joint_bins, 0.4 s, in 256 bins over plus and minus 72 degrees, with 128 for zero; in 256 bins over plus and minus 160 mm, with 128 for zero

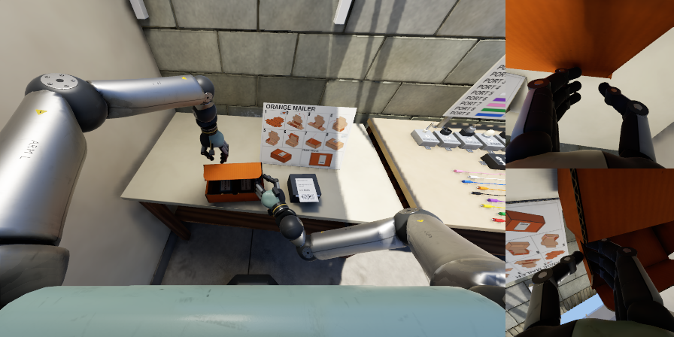R joints 45 36 -114 109 70 -29 -50, 533 -35 913, 91 39 -12, -39 92 8, 5, tips 0 -19 144, 23 2 144, 0 4 145, -23 5 146. L joints 99 20 -114 72 -72 14 57, 629 158 939, 0 -1 -100, -8 100 -1, 26, tips 0 23 145, 23 -21 147, 0 -21 146, -23 -21 147. Torso joints 774. Base. Head 0 52. Camera 132 0 1494, 62 0 -79, 0 -100 0

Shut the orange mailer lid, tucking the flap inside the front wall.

135 146 122 159 108 117 118 61 128 125 129 128 138 129 128 137 129 128 137 129 128 128 128 127 128 128 128 53 128 128 128 128 128 128 128 128 128 128 128 128 128 128 128 128 128 128
